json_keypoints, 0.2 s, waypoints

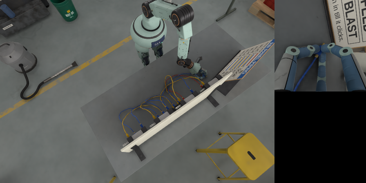R 576 101 863, 65 49 -58, 75 -52 40, 7, tips 0 -10 142, 9 5 143, -10 12 144. Base. Camera 835 -602 2083, -35 14 -93, 55 83 -8
{"arm": {"points": [497.7, 41.9, 932.5, 565.3, 108.4, 857.7, 585.9, 94.1, 868.6], "thumb": [0.0, -9.7, 142.2], "index": [8.6, 5.2, 143.0], "middle": [-9.7, 11.8, 144.2]}, "base": [0.0, 0.0, 0.000]}

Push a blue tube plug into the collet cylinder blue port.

{"arm": {"points": [498.6, 41.4, 929.3, 568.4, 105.7, 855.2, 583.6, 95.3, 863.2], "thumb": [0.0, -9.8, 143.4], "index": [4.5, 3.0, 140.9], "middle": [-5.2, 2.7, 140.8]}, "base": [0.1, -0.1, 0.000]}
